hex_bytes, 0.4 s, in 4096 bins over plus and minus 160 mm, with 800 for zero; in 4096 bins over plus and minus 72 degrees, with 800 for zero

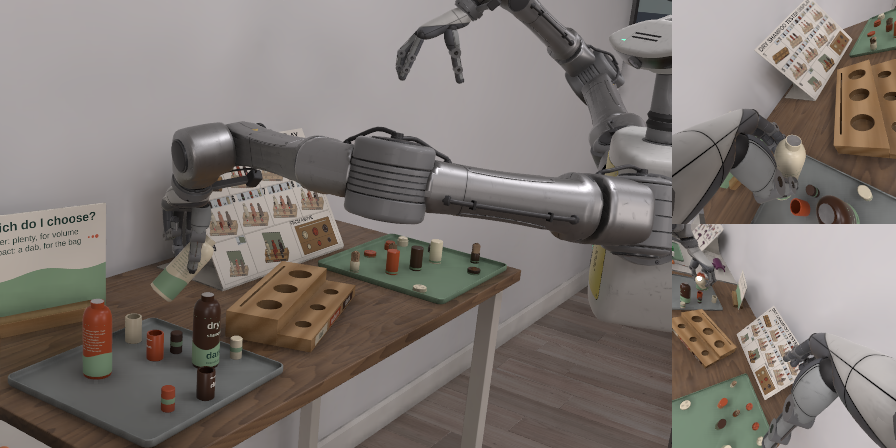R 220 221 1911, 0 100 0, -100 0 2, 104, tips 9 -10 133, 25 112 135, 6 113 135, -11 113 131. L -206 490 1398, 0 100 -1, 40 0 -92, 37, tips 14 -24 134, 26 -77 135, 7 -77 135, -11 -47 60. Base. Camera 1497, 2 28 96, 100 -7 0

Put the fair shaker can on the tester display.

800800800800800800000800800800800800800800800800800800800AF16D780E7F89DC80FC9B800800800800800800800800800800800800800800800
